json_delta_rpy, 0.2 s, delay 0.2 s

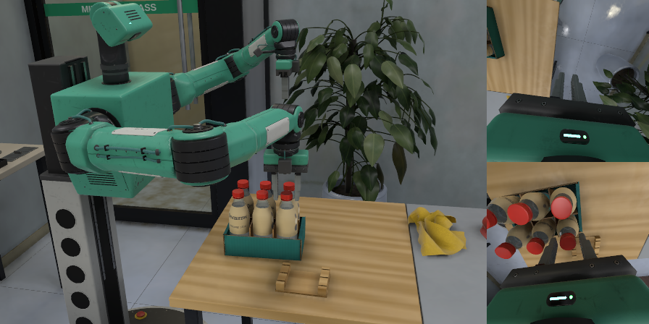R 536 -61 955, 0 -1 -100, 100 7 0, 44. L 464 384 1120, 0 0 -100, -2 100 0, 15. Base. Camera 724 -1222 1493, -23 91 -35, 97 24 -4

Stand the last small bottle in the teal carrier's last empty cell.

{"right": {"position": {"x": -17.2, "y": -6.9, "z": 20.5}, "rotation": {"roll": 0.0, "pitch": 0.1, "yaw": 0.0}}}
